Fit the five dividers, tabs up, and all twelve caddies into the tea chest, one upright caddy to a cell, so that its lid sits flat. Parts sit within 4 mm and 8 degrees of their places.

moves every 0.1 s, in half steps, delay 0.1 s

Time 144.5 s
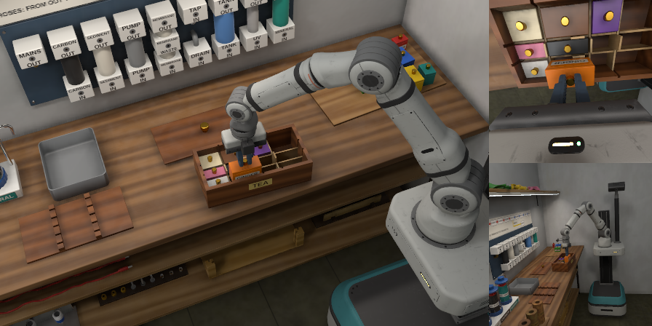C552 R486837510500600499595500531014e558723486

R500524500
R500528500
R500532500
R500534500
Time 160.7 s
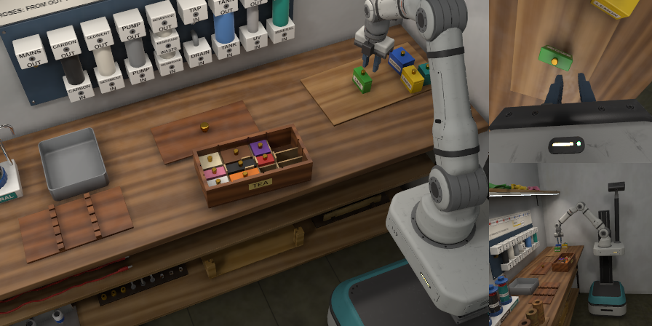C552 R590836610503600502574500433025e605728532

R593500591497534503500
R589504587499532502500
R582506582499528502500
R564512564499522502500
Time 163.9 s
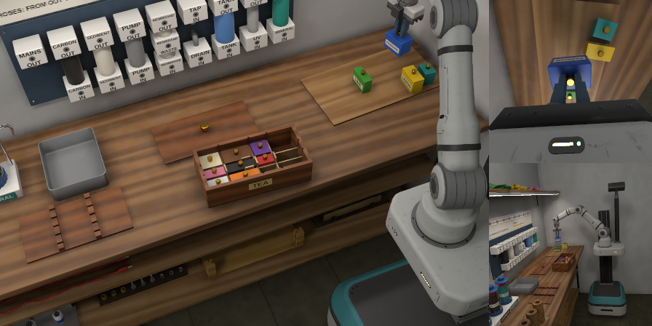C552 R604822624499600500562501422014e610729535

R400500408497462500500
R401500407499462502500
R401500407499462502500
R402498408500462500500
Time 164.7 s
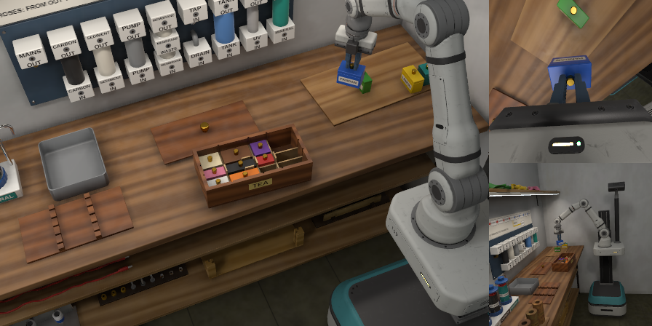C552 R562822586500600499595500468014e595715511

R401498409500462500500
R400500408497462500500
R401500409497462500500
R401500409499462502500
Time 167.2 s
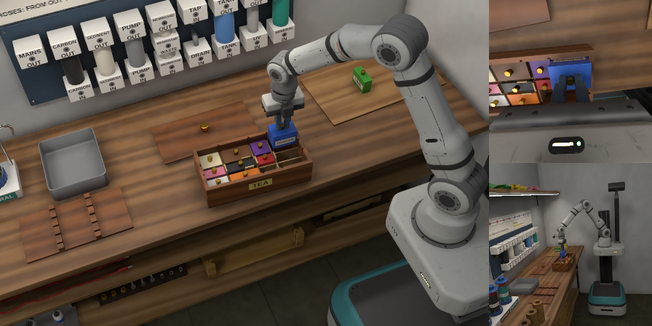C552 R513836542501600499595500531014e572718499

R500522500
R500524500
R500524500
R500528500
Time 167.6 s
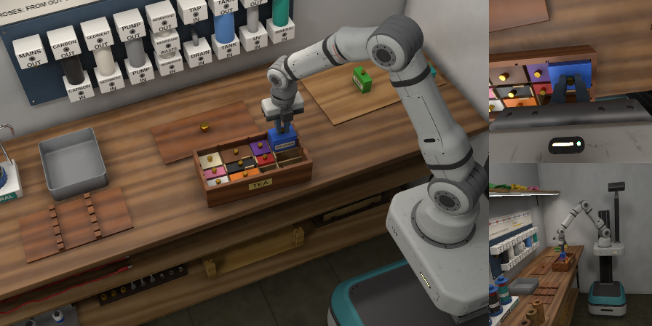C552 R513840542501600499595500531014e570720500

R500530500
R500530500
R500528500
R500522500
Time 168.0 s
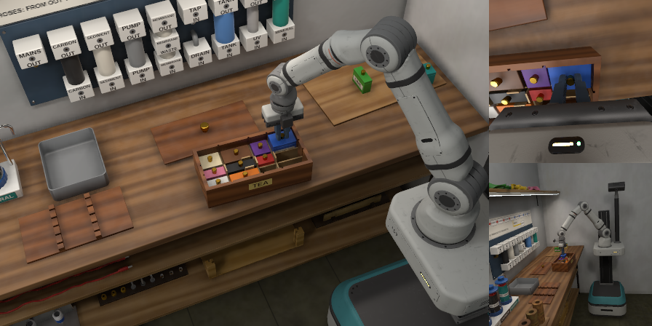C552 R514847542501600499595500531014e567723503

R500514500
R500508500
hold
hold
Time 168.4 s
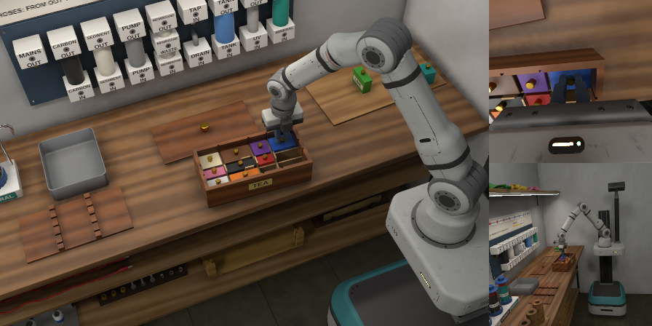C552 R514850542501600499595500531014e566724503

R500500500500500500511
hold
hold
hold
hold
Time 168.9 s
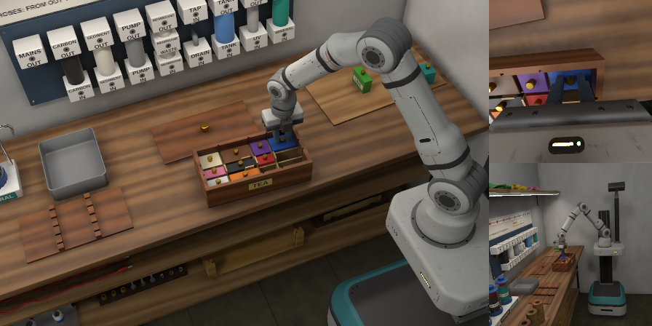C552 R514850542501600499595500531025e566724503

hold
R500486500
R500462500
R512442507500504500500
R533432520500512500500
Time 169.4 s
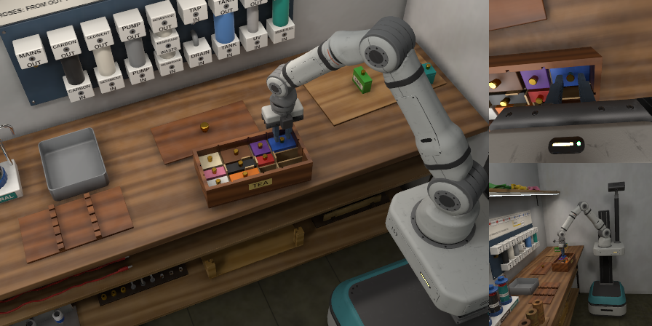C552 R514843543501600499595500530025e569721501

R560444537500522500500
R584468555500532500500
R601488566500538500500
R607498571500540500500
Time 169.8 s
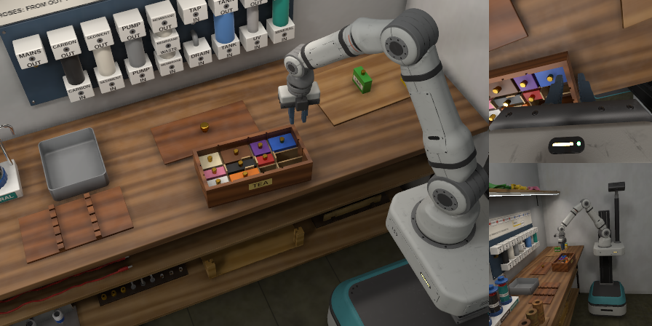C552 R530835553500600499600500510025e581716502

R610500571500542500500
R611502573501542498500
R611502573501542498500
R610502571501542498500
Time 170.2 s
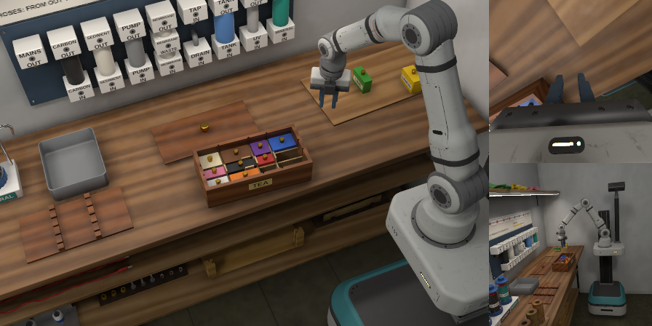C552 R554835568500600499598500479025e591715508

R610502571500542500500
R611502573498542499500
R610500574500542497500
R610500574501542498500
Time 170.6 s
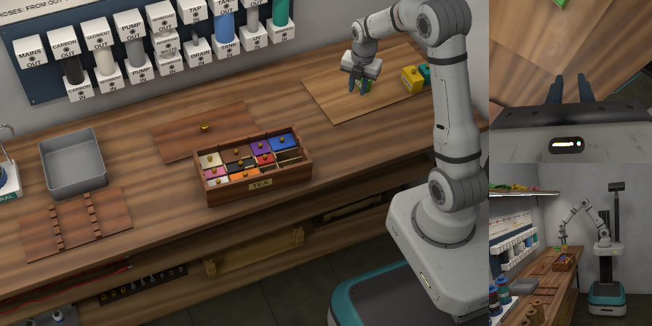C552 R577836583499600499587500451025e600716515

R610502571501542498500
R611502573501542498500
R609500573501542498500
R609500573501542498500
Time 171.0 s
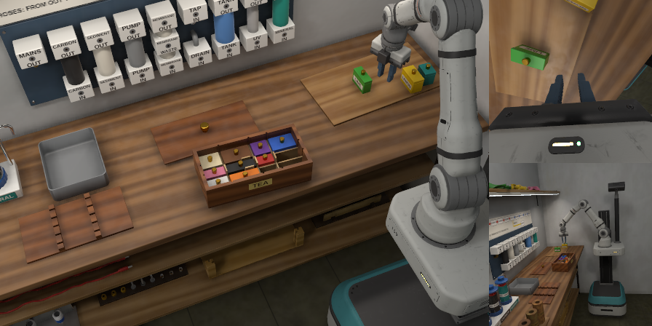C552 R600836598499600499568500426025e610720524

R609500573500542500500
R609502573500542500500
R604502569501540498500
R596506562501536498500
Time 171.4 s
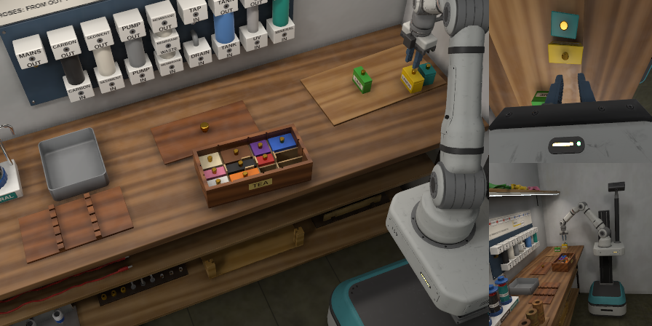C552 R623836612499600499542500409025e620728533

R575512550501528498500
R547524531501518498500
R520528514501508498500
R506524505
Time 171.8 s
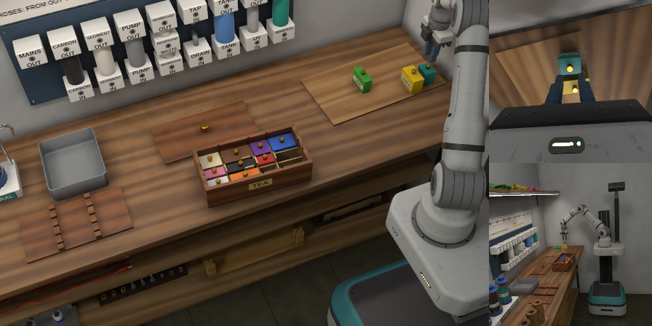C552 R635841620499600499529500404025e625734539

R502516501500500500500
hold
hold
hold
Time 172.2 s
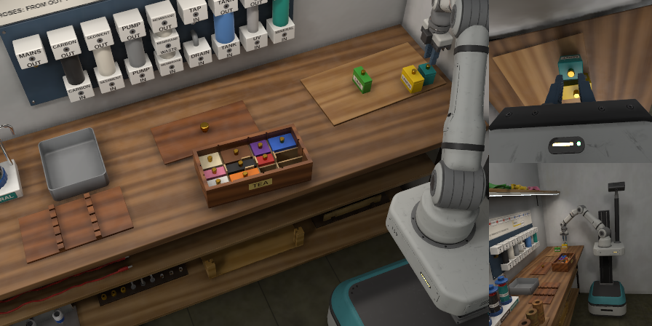C552 R635843620499600499529500404025e626735540

hold
R500518500
R501534498500498500500
R501540498
R500532500
